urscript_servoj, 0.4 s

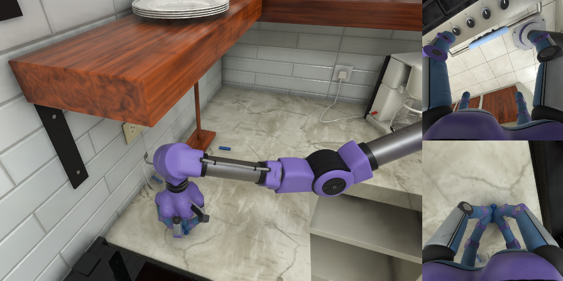R joints 55 -2 49 46 -130 52, 758 -236 24, 1 0 -100, 100 -6 1, 9, tips 0 -15 176, 14 5 175, 3 14 175, -12 -5 174. L joints -1 137 118 -70 81 -93, 444 406 299, 0 0 -100, 0 -100 0, 195, tips 0 110 179, 110 0 179, 0 -110 179, -110 0 179. Camera 660 270 726, 1 -80 -60, -100 1 -2
servoj([0.9514, -0.0344, 0.8620, 0.7991, -2.2733, 0.9077]) # right
rq_move(243) # right
set_thumb([0.000, -0.015, 0.176]) # right
set_index([0.014, 0.005, 0.175]) # right
set_middle([0.003, 0.014, 0.175]) # right
set_ring([-0.012, -0.005, 0.174]) # right
servoj([-0.0245, 2.3943, 2.0546, -1.2228, 1.4200, -1.6304]) # left
rq_move(0) # left
set_thumb([0.000, 0.110, 0.179]) # left
set_index([0.110, 0.000, 0.179]) # left
set_middle([0.000, -0.110, 0.179]) # left
set_ring([-0.110, 0.000, 0.179]) # left

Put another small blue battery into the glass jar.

servoj([0.9045, -0.0533, 1.0985, 0.7572, -2.3765, 0.8789]) # right
rq_move(255) # right
set_thumb([0.000, 0.007, 0.161]) # right
set_index([-0.015, -0.005, 0.153]) # right
set_middle([-0.002, -0.016, 0.153]) # right
set_ring([0.014, 0.005, 0.154]) # right
servoj([-0.0246, 2.3952, 2.0547, -1.2220, 1.4195, -1.6303]) # left
